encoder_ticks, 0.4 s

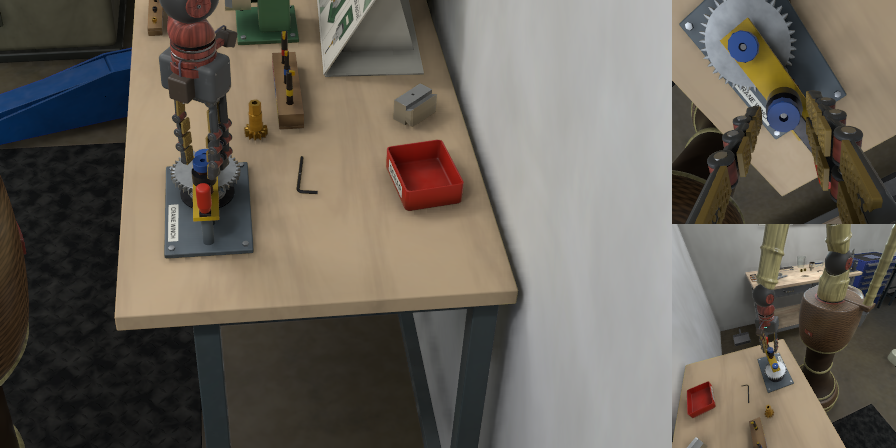R joints 2 22 24 114 0 21 142, 488 -11 143, -1 0 -100, 59 -81 0, 42. Torso joints 409. Camera 69 -1293 1181, 34 67 -66, 90 -44 1
2065,2296,2318,3345,2051,2283,3663,42,409

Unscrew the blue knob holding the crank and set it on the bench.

2064,2292,2323,3345,2047,2281,3965,22,409
